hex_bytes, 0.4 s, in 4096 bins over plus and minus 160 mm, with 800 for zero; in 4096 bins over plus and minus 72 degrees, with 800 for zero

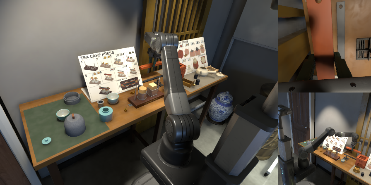R 145 550 1227, -7 99 9, 59 12 -80, 36. Base. Camera 1472, 4 56 83, 100 -7 0

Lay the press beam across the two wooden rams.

620AB153B7CB805802FFF800800800
